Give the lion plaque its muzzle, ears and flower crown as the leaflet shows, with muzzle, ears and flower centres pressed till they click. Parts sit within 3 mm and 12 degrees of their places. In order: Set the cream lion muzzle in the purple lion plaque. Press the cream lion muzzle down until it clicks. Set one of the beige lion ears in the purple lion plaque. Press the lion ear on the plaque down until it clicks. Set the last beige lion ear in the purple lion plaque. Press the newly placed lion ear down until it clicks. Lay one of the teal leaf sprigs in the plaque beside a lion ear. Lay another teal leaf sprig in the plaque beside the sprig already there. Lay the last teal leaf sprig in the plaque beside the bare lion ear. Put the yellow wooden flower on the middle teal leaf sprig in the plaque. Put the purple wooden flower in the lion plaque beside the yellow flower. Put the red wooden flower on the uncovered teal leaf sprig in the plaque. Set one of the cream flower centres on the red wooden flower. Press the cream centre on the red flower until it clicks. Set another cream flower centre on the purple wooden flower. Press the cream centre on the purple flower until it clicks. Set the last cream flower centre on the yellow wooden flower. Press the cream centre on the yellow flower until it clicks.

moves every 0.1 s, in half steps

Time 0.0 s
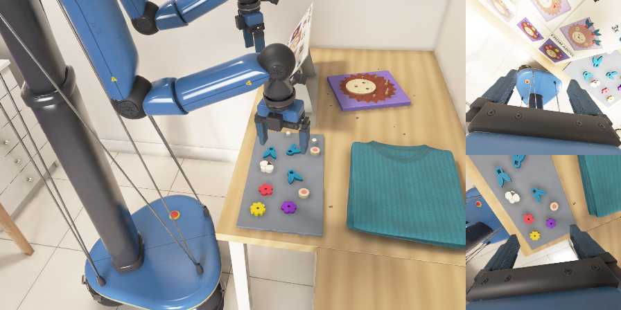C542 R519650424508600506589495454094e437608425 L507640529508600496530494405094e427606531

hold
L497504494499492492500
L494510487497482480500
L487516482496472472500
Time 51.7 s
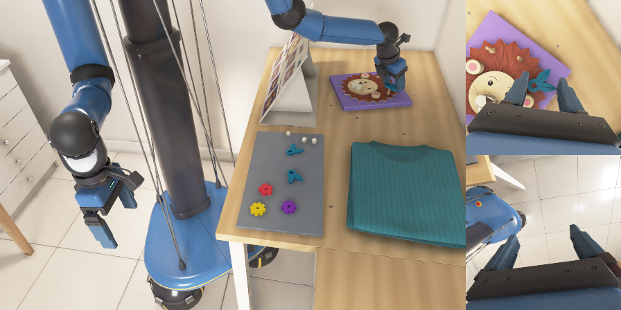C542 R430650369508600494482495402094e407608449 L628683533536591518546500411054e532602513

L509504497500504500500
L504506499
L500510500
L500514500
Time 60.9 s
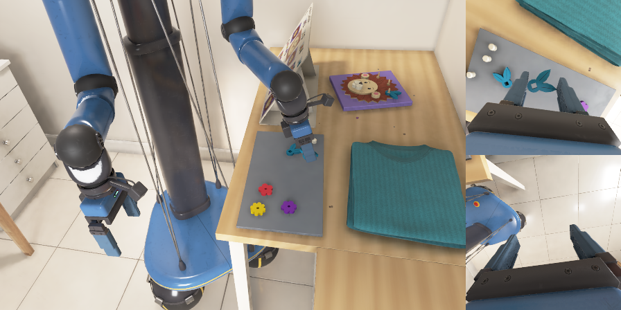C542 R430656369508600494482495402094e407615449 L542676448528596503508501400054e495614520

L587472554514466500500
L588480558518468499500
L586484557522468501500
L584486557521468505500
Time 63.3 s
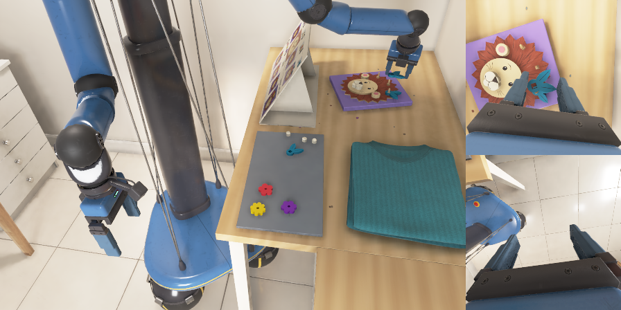C542 R431656369508600494482495402094e407615449 L632677544511593536590505458054e549600515

L516532543502502486500
L506524513
L502512498
hold
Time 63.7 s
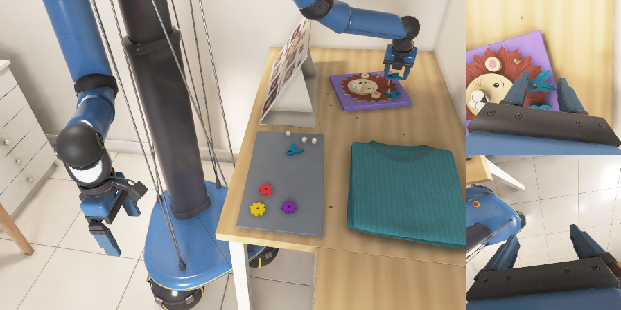C542 R431656369508600494482495402094e407615449 L634683549517592536590500457054e551598517

L498500498
hold
hold
hold
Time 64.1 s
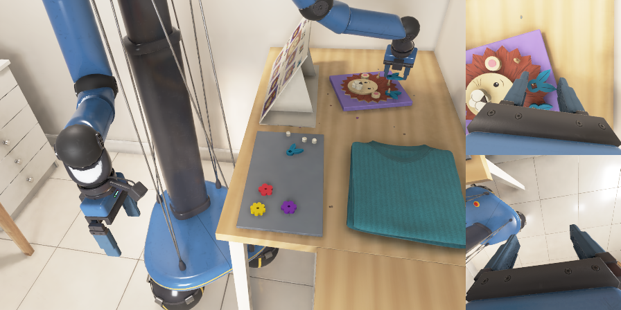C542 R430656369508600494482495402094e407615449 L634683549517592536590500457054e551599517

hold
L500504502500502498500
L500510502
L498514502
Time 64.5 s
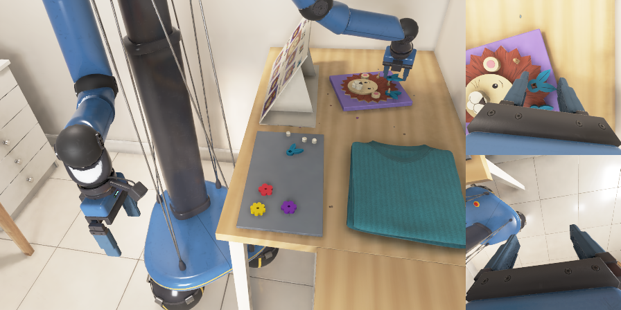C542 R430656369508600494482495402094e407615449 L634684549518591536590500456054e550599517

L500516500
L500522500
L502524500
L502522500
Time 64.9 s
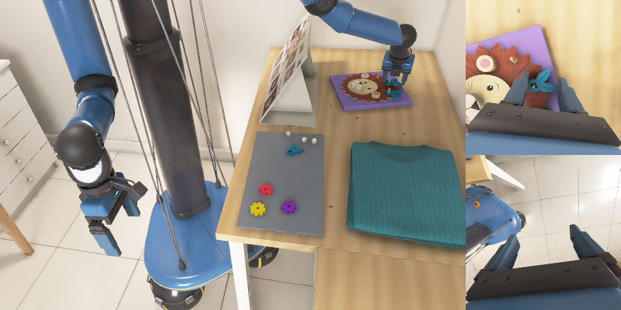C542 R430656369508600494482495402094e407615449 L634689550518591537590500456054e554596518

L500516500
hold
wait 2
L500504500500500500515
hold
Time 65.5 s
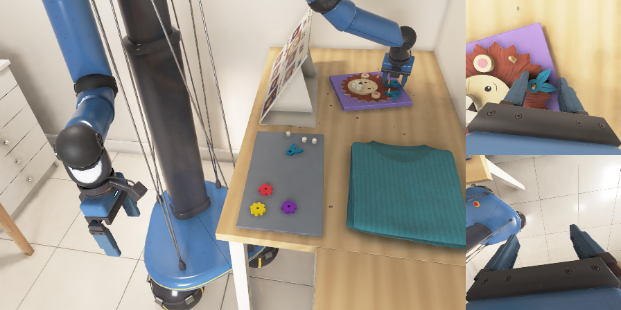C542 R430656369508600494482495402094e407615449 L634690550518591537590500456054e557594518

hold
hold
hold
hold
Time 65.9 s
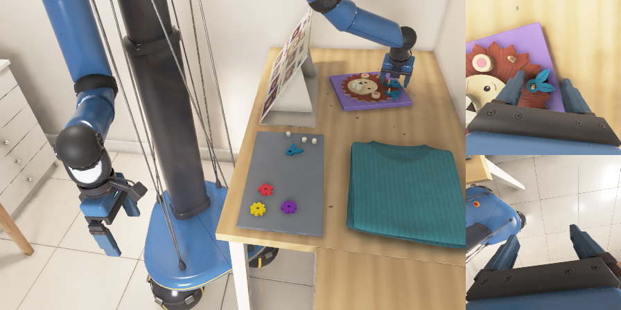C542 R430656369508600494482495402094e407615449 L634690549518591537590500456068e557594518

L498498502
L500478502
L500452498502500502500
L489438478509502509500
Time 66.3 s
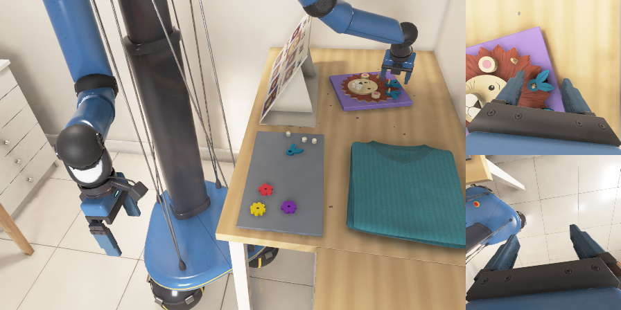C542 R431656370508600494482495402094e407615449 L634685550517591537590501456069e552598517

L476434456518502517500
L465436438524504526500
L456444427530506531500
L447458421535508534500
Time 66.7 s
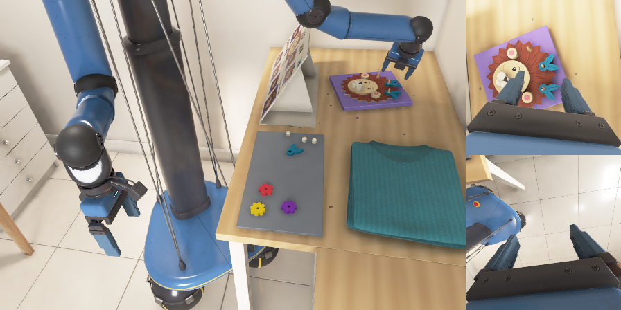C542 R430656369508600494482495402094e407615449 L627672537504586552586524455069e547601508

L443470421537512534500
L439476418538516532500
L438482418534520527500
L435486419529522523500
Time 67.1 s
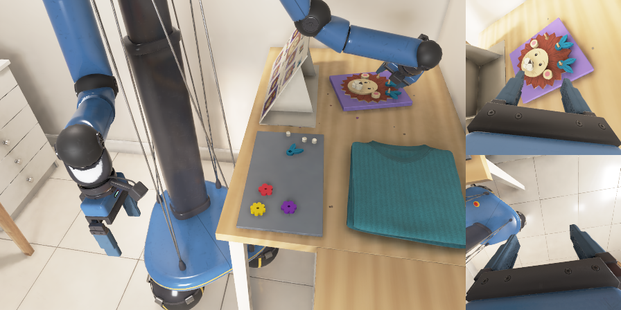C542 R431656369508600494482495402094e407615449 L614666519494568573572554456069e544602497

L431490423520524517500
L428496428506526511500
L425502434495528507500
L424506442483530504500
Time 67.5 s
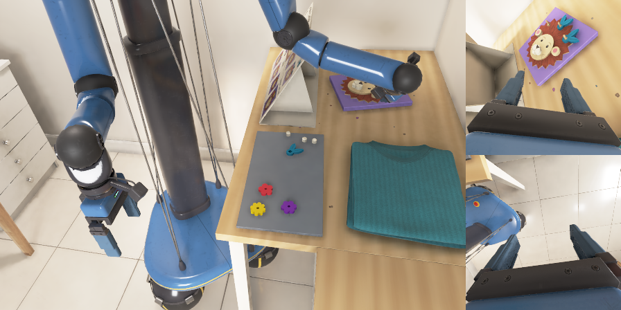C542 R431656369508600494482495402094e407615449 L598665502504562578557563447069e528609494

L425508448476534500500
L424508454470538498500
L422510454466542497500
L414512453462548496500
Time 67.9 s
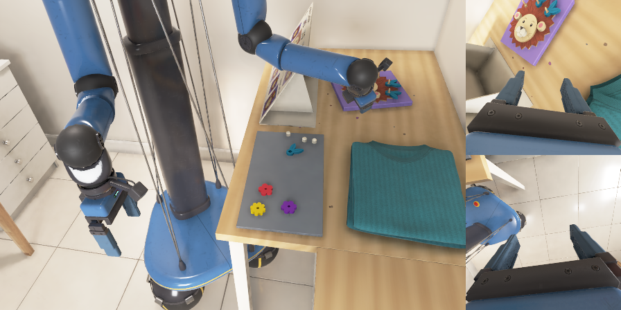C542 R430656369508600494482495402094e407615449 L581667491525577559538548421069e504615506

L408514452458550498500
L404516455458548500500
L401516457459546502500
L401518459463546505500
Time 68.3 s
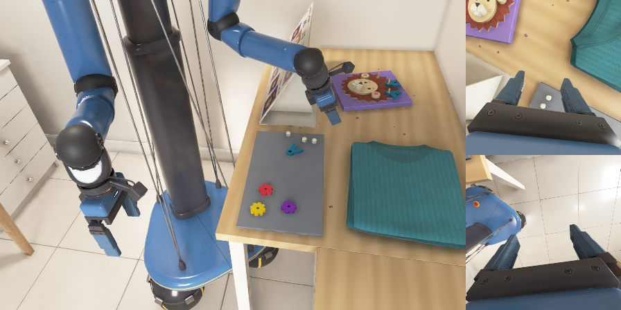C542 R430656369508600494482495402094e407615449 L560670481540589521505521402069e483612528

L401524459467546505500
L405538461475548506500
L412550467483548506500
L427550475490544502500
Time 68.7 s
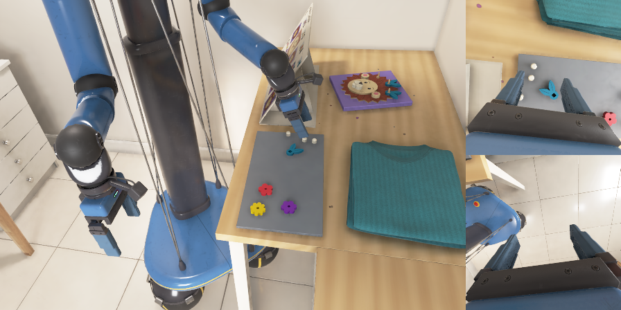C542 R430656369508600494482495402094e407615449 L539678473539592490469503405069e478605546

L446542484494534501500
L471526492496520501500
L490510497
hold
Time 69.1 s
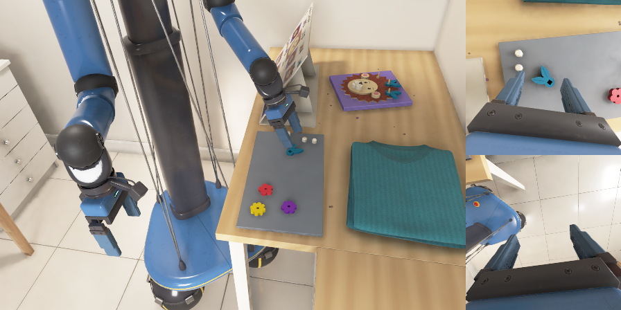C542 R431656369508600494482495402094e407615449 L532684471536591481454500411069e481603551

hold
L503524494
L507548491
L507544491
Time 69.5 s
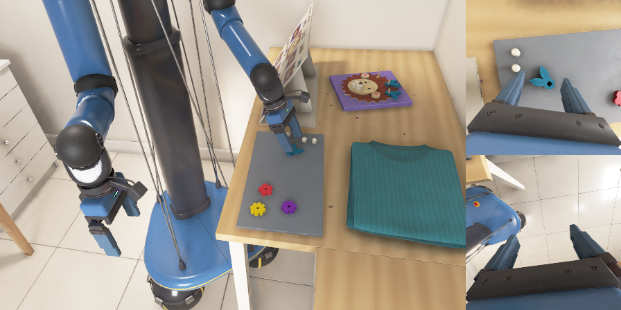C542 R430656369508600494482495402094e407615449 L533690470536591481454500411069e482605548

L505528497
L502512498
hold
L498500502
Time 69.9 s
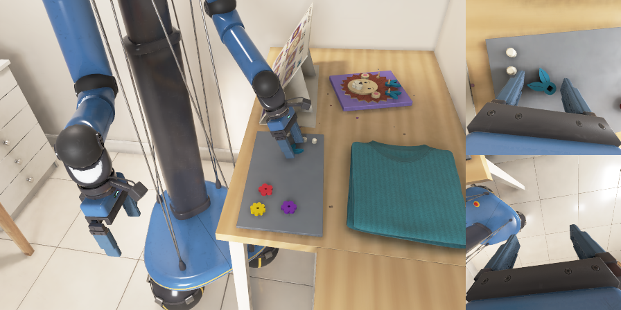C542 R430656369508600494482495402094e407615449 L534693469536591481454500411069e482606546

hold
L500500500500500500460
L500500500500500500460
L500500500500500500460
hold
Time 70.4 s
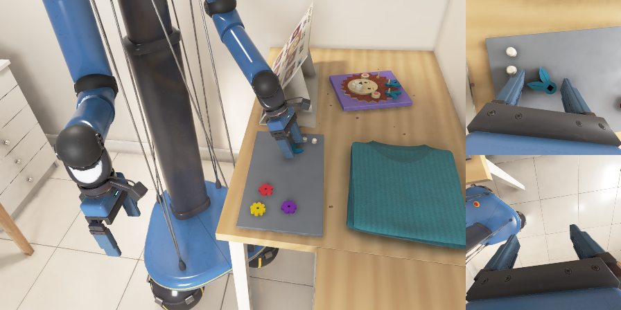C542 R431656369508600494482495402094e407615449 L534694469536591481454500411062e482606546

hold
L500498500500500500460
L500496500500500500490
L500476500500500500490
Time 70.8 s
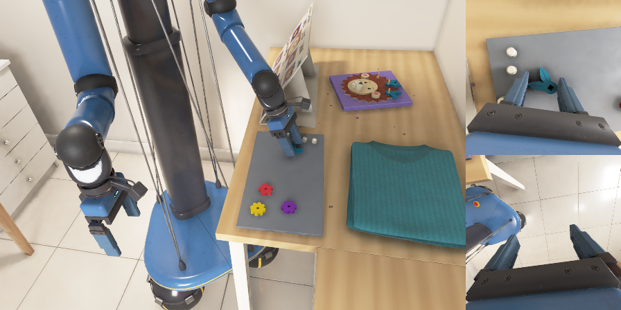C542 R430656369508600494482495402094e407615449 L534693470536591481454500411054e482606546

L502456500500496500490
L512454504497476504500
L523462510495454509500
L530462513494442511500
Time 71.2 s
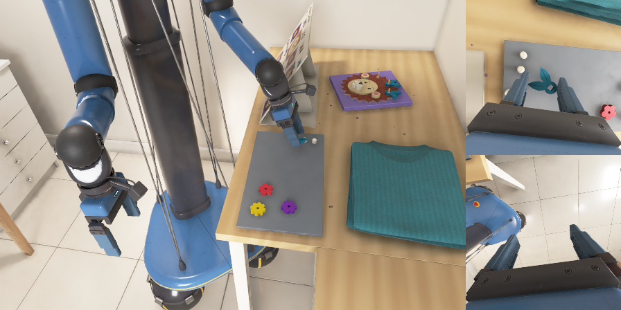C542 R430656370508600494482495402094e407615449 L537683471535593487476495403054e480605546

L534462513495436509500
L536464516497434508500
L540468516497432504500
L544472519500432500500
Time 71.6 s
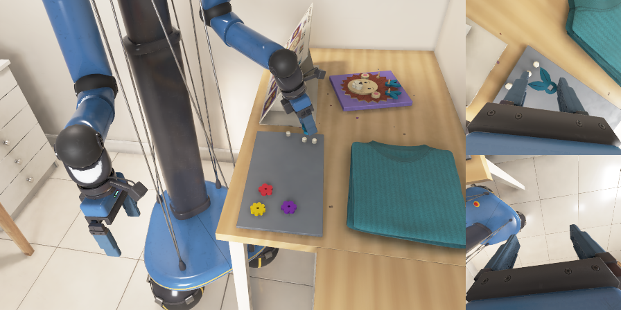C542 R430656369508600494482495402094e407615449 L545675474534594502528492404054e479608539

L548478519503434496500
L551482522505434493500
L551486522505434491500
L552488520508434487500
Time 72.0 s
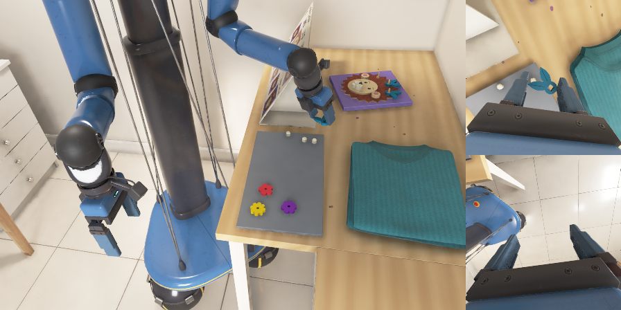C542 R430656369508600494482495402094e407615449 L556672479533592522571491430054e483612528

L551490522510434485500
L549492522511436483500
L549494522511436481500
L547494521513436482500
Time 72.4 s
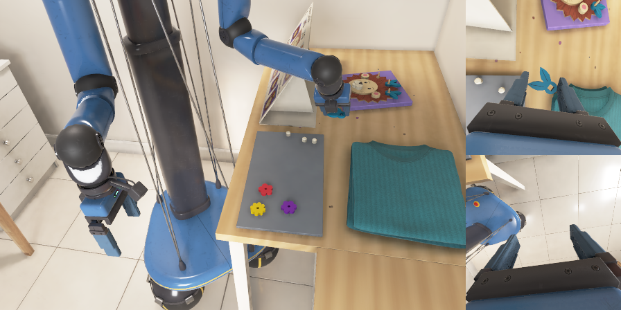C542 R430656369508600494482495402094e407615449 L567670484527585545595485472054e493615516

L545494521513438482500
L543496521513438480500
L543496521513438478500
L541494522514440476500
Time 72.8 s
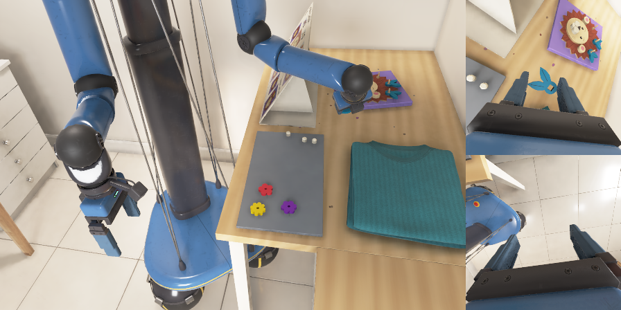C542 R430656369508600494482495402094e407615449 L577669489514576564594470516054e506614503

L541494524513440478500
L541496526511438477500
L539496526510438475500
L538496528510438475500
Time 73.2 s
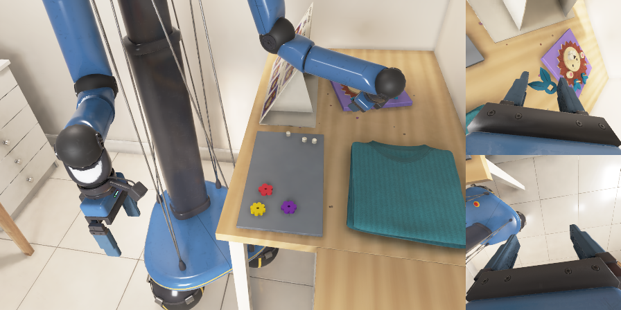C542 R430656369508600494482495402094e407615449 L586669495494569572570451553054e522611495

L538496532508438477500
L535498534504438476500
L531500535502438474500
L529500537500438474500
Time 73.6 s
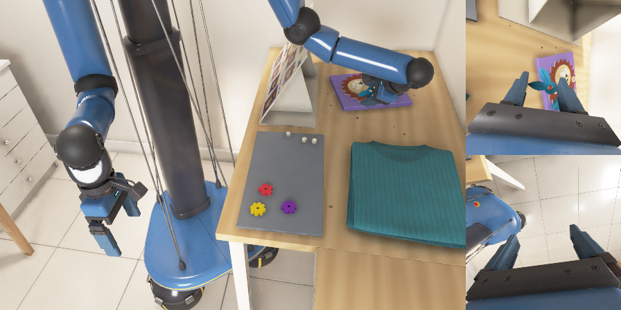C542 R431656369508600494482495402094e407615449 L594668503472569566527440575054e538605493

L529500537498440475500
L527502536496440475500
L525504536494438475500
L525504536492438474500
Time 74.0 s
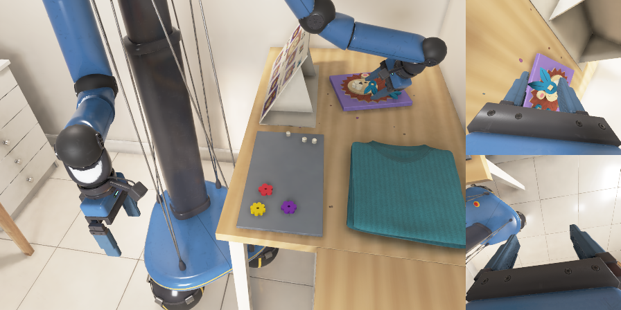C542 R431656369508600494482495402094e407615449 L599669511459578547478442578054e548600498

L525504538492438474500
L525504538489438476500
L523506538489438476500
L524504540489438476500
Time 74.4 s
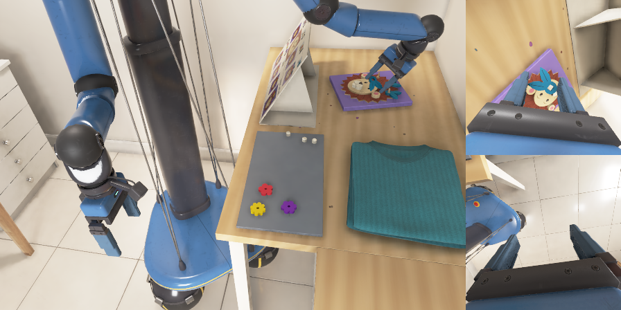C542 R431656369508600494482495402094e407615449 L605671519458589520434455560054e552598508

L524504540489440476500
L524504542489440476500
L524504544489438478500
L526504544489438478500
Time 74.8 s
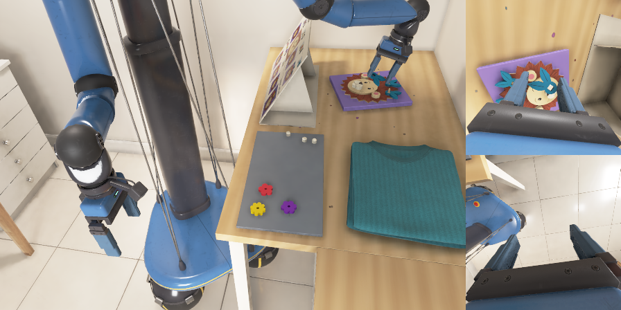C542 R431656369508600494482495402094e407615449 L611671529471596494407473524054e551598518

L527504547489438476500
L527504549489438478500
L527506551491438478500
L528508553493436481500
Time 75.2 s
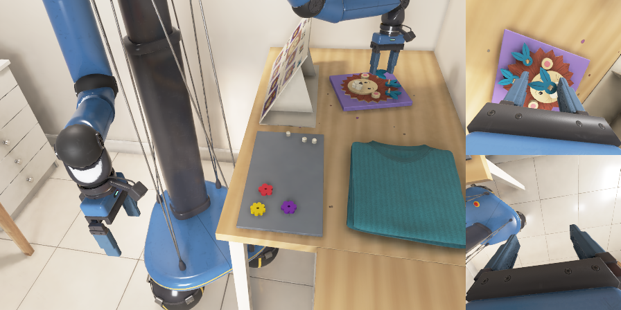C542 R430656369508600494482495402094e407615449 L617673540494597478403489478054e547600526

L528510553493436481500
L530512555493436481500
L530516557492436483500
L528518559494436485500
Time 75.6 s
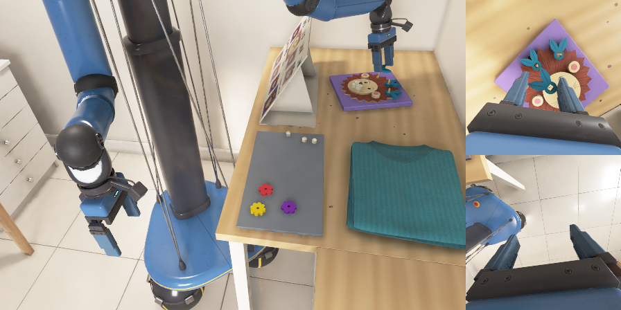C542 R430656369508600494482495402094e407615449 L623676552519595476425498434054e543601531

L527518561494436485500
L524518558494438485500
L518518553494446487500
L507520531497470493500
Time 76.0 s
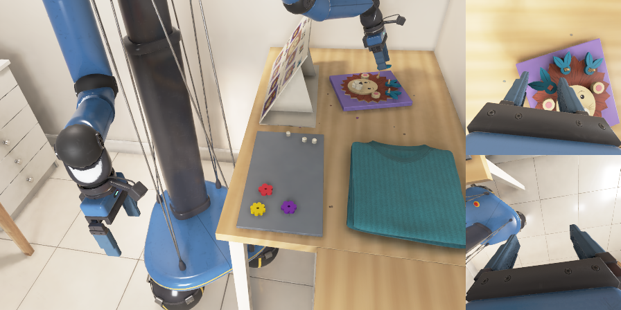C542 R430656369508600494482495402094e407615449 L628680565537591483459499409054e541600535

L502520510500490498500
L500512500
hold
hold
hold
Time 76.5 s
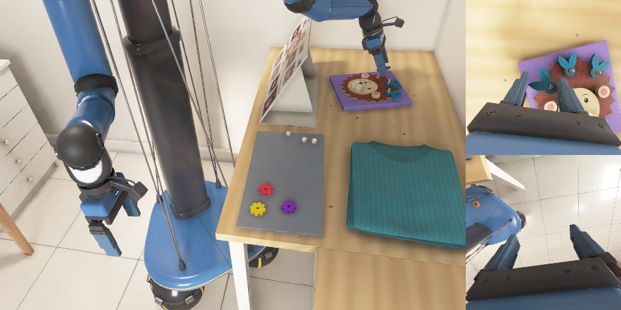C542 R430656369508600494482495402094e407615449 L628682565537591484461500408054e542600536

hold
L500500500
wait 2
L500506500500502500500
L498510500
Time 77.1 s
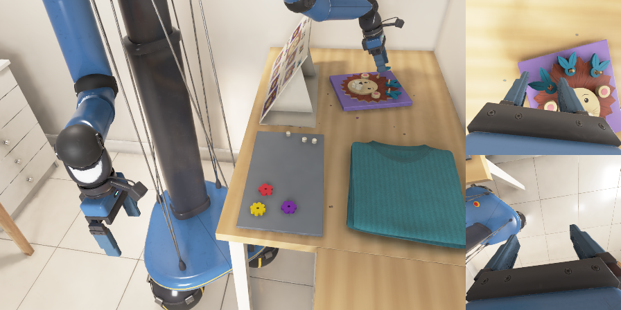C542 R430656369508600494482495402094e407615449 L628683565537591484460500408054e543600536

L498512500
L500516500
L502522502
L500524500
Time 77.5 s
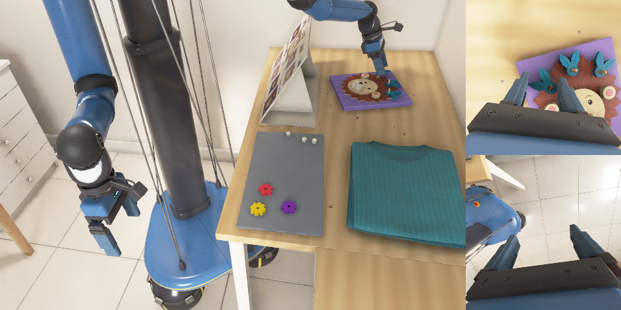C542 R430656369508600494482495402094e407615449 L628687565537591484460500408054e545598537

L498520500
L498516500
L498514500
hold
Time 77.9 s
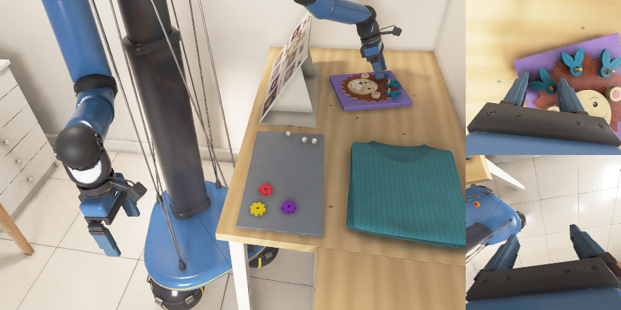C542 R430656369508600494482495402094e407615449 L628690565538591484460500408054e547596539

L500502500
hold
L500502500500500500513
hold
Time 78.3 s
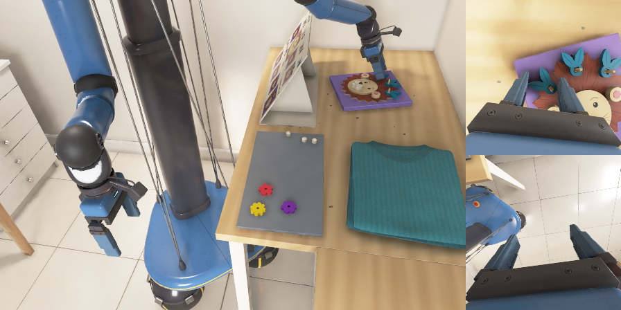C542 R430656369508600494482495402094e407615449 L628690565537591483460500408054e547595539

hold
hold
hold
hold
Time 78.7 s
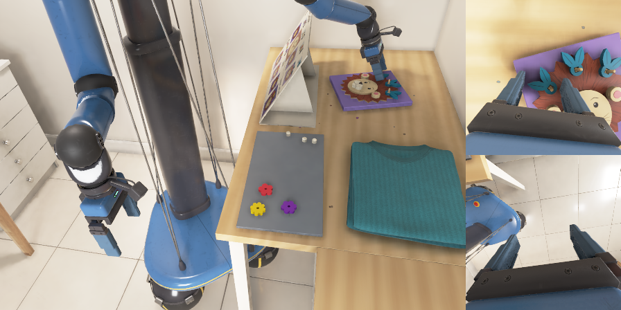C542 R431656369508600494482495402094e407615449 L628690565537591483460500408067e548595539

L500496500
L500476500
L501454494502502502500
L503446468505514509500
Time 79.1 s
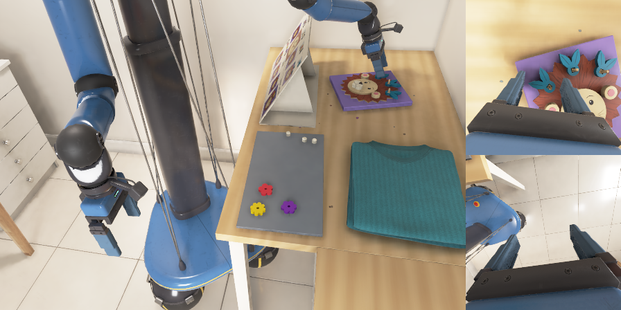C542 R431656369508600494482495402094e407615449 L628685564537592484459500409067e544599537

L503446440508526517500
L497446423511530524500
L490444416516528531500
L481450412519526535500
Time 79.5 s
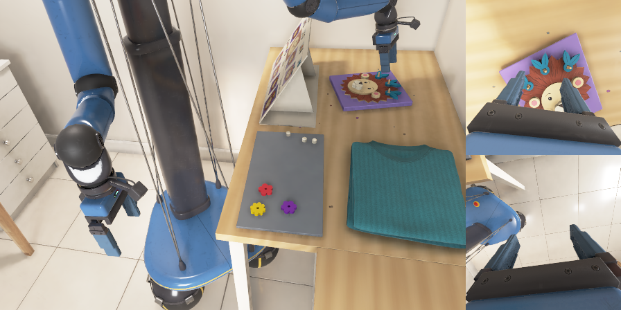C542 R430656369508600494482495402094e407615449 L627673549517598486442499419067e544601528

L473456411523524536500
L465464410527520534500
L461472407531518535500
L459480407532516531500
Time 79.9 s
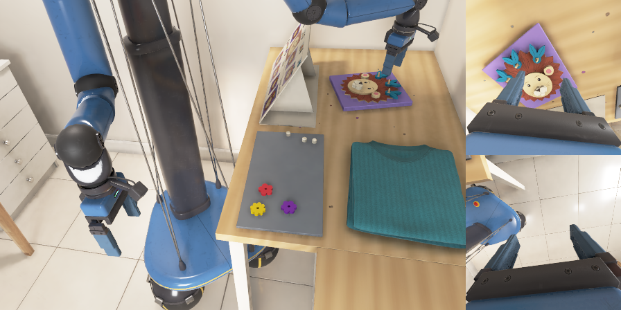C542 R430656369508600494482495402094e407615449 L620665529490599506430498429067e547601516

L462486405532514527500
L459492407531514521500
L459492407528514514500
L457496409523514510500
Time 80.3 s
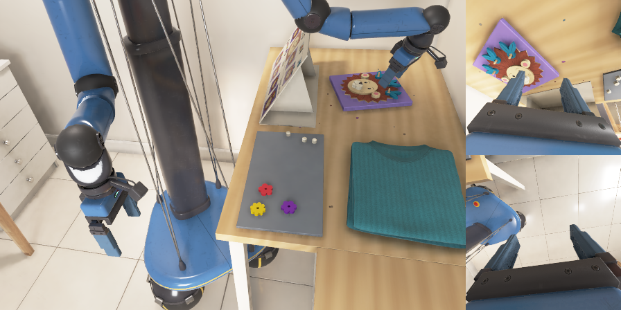C542 R431656369508600494482495402094e407615449 L611663508477592531423502437067e546602502

L453498410516516504500
L449500409508516501500
L447502409498516498500
L442506412489516494500
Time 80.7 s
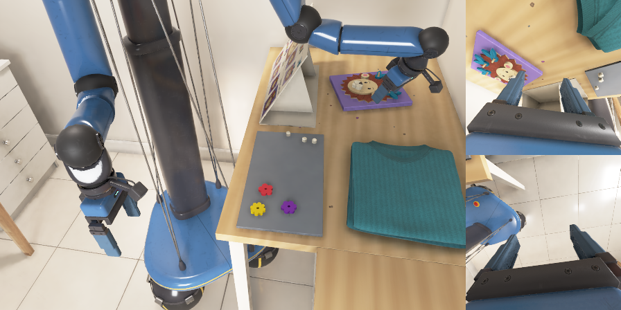C542 R430656369508600494482495402094e407615449 L600663488481589541415506447067e537605494

L436510416481518493500
L429510419473520492500
L427508422467520489500
L422508426463520488500
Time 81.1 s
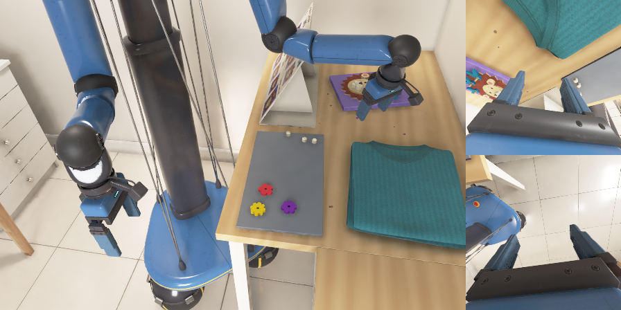C542 R431656369508600494482495402094e407615449 L585665470493596525409504459067e521611496

L418506427461520490500
L416506429461520492500
L416506429463520492500
L415506431465520493500
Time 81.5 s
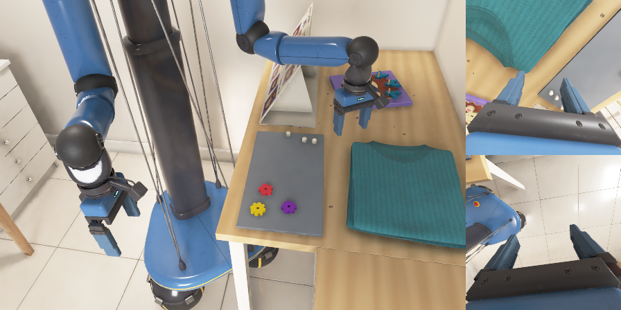C542 R430656369508600494482495402094e407615449 L566666454502600498404502473067e504615506

L413508434469518493500
L411508436472520496500
L411508436474520498500
L410508438478522501500
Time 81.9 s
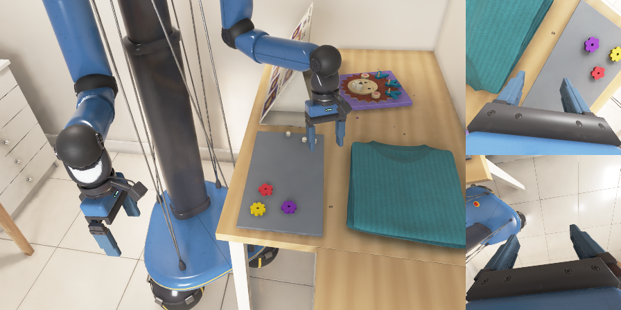C542 R430656369508600494482495402094e407615449 L547668439505597478401502488067e495615515

L408508440482524501500
L408508440484524502500
L408512442486524502500
L405518443488526502500
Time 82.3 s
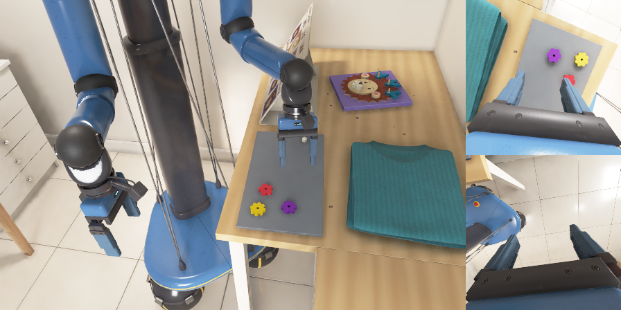C542 R430656369508600494482495402094e407615449 L526670426499594466400501506067e495614519

L407526446489526504500
L414538451491524505500
L420548454493522503500
L435550464495516503500
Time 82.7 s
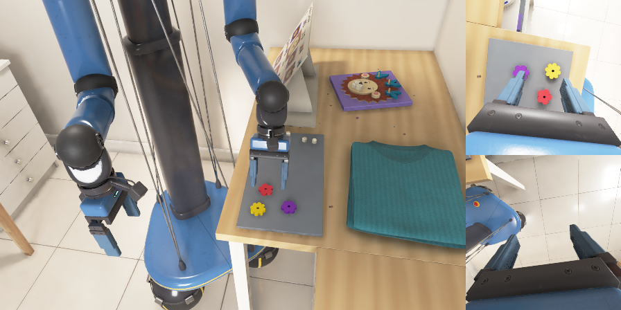C542 R430656369508600494482495402094e407615449 L507678415491592462403500524067e498615516

L453542477496512501500
L475524488
hold
L500500498500500502500
